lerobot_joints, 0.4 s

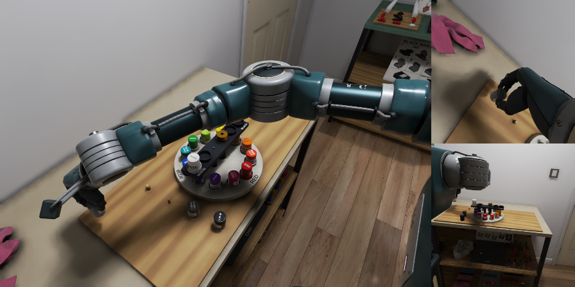R joints 82 -5 -91 62 49 -69 68, 645 196 110, 1 0 -100, 99 11 1, 22, tips 15 28 124, 24 65 125, 6 64 125, -10 41 59, -21 40 54. Torso joints 694. Base. Camera 233 288 609, 42 -57 -71, -82 -58 -1
{"j1.pos": 82.5, "j2.pos": -4.6, "j3.pos": -91.0, "j4.pos": 62.1, "j5.pos": 49.0, "j6.pos": -69.3, "j7.pos": 68.4, "grip.pos": 23, "thumb_x.pos": 14.7, "thumb_y.pos": 28.1, "thumb_z.pos": 123.8, "index_x.pos": 24.2, "index_y.pos": 65.3, "index_z.pos": 125.4, "middle_x.pos": 6.3, "middle_y.pos": 64.4, "middle_z.pos": 124.6, "ring_x.pos": -9.9, "ring_y.pos": 40.9, "ring_z.pos": 59.0, "little_x.pos": -21.2, "little_y.pos": 40.5, "little_z.pos": 53.6, "t1.pos": 693.9, "forward.pos": 0.0, "left.pos": 0.0, "turn_left.pos": 0.0}

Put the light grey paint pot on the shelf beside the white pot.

{"j1.pos": 85.8, "j2.pos": 11.9, "j3.pos": -87.6, "j4.pos": 86.3, "j5.pos": 50.7, "j6.pos": -77.7, "j7.pos": 71.6, "grip.pos": 7, "thumb_x.pos": 17.6, "thumb_y.pos": 54.6, "thumb_z.pos": 113.8, "index_x.pos": 21.2, "index_y.pos": 49.3, "index_z.pos": 120.4, "middle_x.pos": 5.7, "middle_y.pos": 52.8, "middle_z.pos": 119.6, "ring_x.pos": -9.9, "ring_y.pos": 41.9, "ring_z.pos": 56.2, "little_x.pos": -21.2, "little_y.pos": 40.9, "little_z.pos": 51.4, "t1.pos": 694.5, "forward.pos": 0.0, "left.pos": 0.0, "turn_left.pos": 0.0}
